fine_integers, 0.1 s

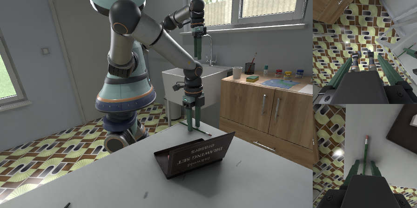R 333 -363 14, 0 0 -100, -76 -65 0, 34. L 407 -55 244, 0 0 -100, 0 -100 0, 80. Camera 230 -1007 384, -6 93 -38, 100 2 -9
33321,-36282,1398,-28462,13191,30,3440,40723,-5492,24448,-31416,-5,-25,8000

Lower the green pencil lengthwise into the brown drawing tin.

33323,-36281,1398,-28458,13195,25,40,40725,-5486,24456,-31419,-4,-22,8000
